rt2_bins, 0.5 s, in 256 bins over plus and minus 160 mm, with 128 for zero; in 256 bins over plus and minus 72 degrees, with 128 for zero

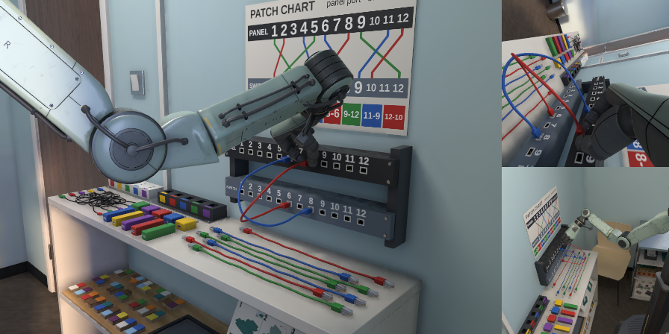R 382 628 235, 13 63 -76, -95 30 8, 1, tips 19 41 148, 22 69 149, 8 54 76, -14 52 68. Base. Camera 698 -254 411, -45 87 -20, 89 45 0

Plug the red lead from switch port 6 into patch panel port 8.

0 129 131 128 128 128 128 255 128 128 128 128 128 128 128 128 128 128 128 128 128 128 128
